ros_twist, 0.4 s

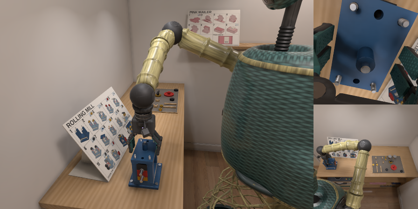R 410 323 147, 0 0 -100, 90 43 0, 94. Base. Camera 43 771 624, 51 -74 -44, -83 -56 -1

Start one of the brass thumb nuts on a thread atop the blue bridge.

twist: {linear: {x: -0.001, y: 0.000, z: 0.055}, angular: {x: 0.00, y: 0.00, z: 0.00}}
gripper: {position: 0.094}
cmd_vel: {linear: {x: 0.000, y: 0.000}, angular: {z: 0.000}}
